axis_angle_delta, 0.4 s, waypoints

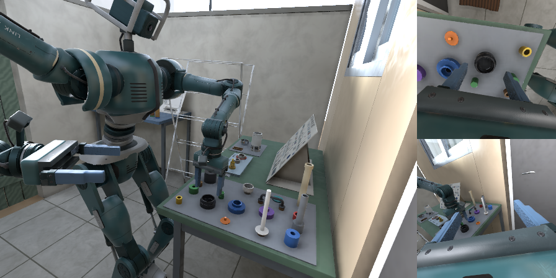R 320 -362 264, 82 57 -4, 57 -82 0, 110. L 408 -43 70, -1 -1 -100, -99 10 1, 76. Base. Camera 666 -632 458, -40 86 -31, 90 44 7

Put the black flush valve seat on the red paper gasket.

right position: 0.0 0.0 0.0
left position: 0.2 0.5 -4.3; rotation: -0.66 -0.65 -0.37 0.1
base: 0.0 0.0 0.0
